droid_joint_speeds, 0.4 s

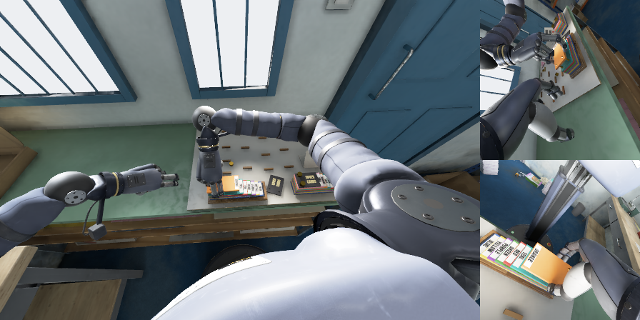R joints 63 26 -74 99 104 -98 -88, 376 -58 98, 0 -1 -100, -95 33 0, 52, tips 16 13 124, 24 80 126, 7 80 125, -10 43 56, -22 42 51. L joints 60 62 -77 124 81 -40 -46, 437 119 109, 38 -11 -92, 10 99 -8, 72, tips 15 -3 124, 24 -90 125, 6 -90 126, -10 -40 66, -21 -39 60. Torso joints 696. Base. Head -23 55. Camera 117 -28 597, 53 -22 -82, -39 -92 0

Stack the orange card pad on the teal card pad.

[-0.01, 0.02, 0.01, 0.01, -0.01, 0.01, -0.01, 0.62, 0.000, 0.000, 0.000, 0.000, 0.000, 0.000, 0.000, 0.000, 0.000, 0.000, 0.000, 0.000, 0.000, 0.000, 0.000, 0.00, 0.00, 0.00, 0.00, 0.00, 0.00, 0.01, 0.25, 0.000, 0.000, 0.000, 0.000, 0.000, 0.000, 0.000, 0.000, 0.000, 0.000, 0.000, 0.000, 0.000, 0.000, 0.000, 0.000, 0.000, 0.000, 0.000, 0.00, 0.00]
